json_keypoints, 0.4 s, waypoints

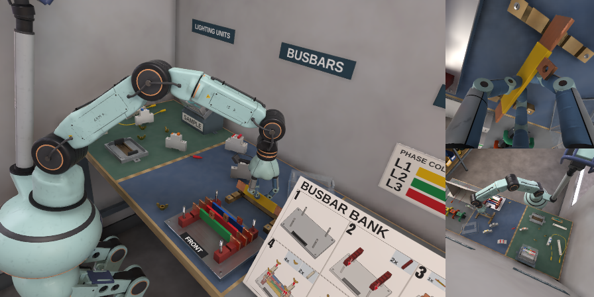R 406 -436 55, 0 0 -100, 100 1 0, 13, tips 0 -4 142, 15 12 147, -15 13 147. Base. Camera -229 -891 654, 61 62 -50, 74 -66 9
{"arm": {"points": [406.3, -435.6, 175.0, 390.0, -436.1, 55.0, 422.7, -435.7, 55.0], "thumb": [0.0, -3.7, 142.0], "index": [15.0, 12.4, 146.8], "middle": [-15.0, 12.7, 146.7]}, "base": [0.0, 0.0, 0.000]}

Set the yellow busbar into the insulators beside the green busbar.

{"arm": {"points": [377.6, -435.3, 242.0, 371.9, -435.9, 121.7, 391.9, -435.6, 122.4], "thumb": [0.0, 13.7, 128.9], "index": [10.3, -2.0, 142.1], "middle": [-10.3, -1.9, 141.9]}}
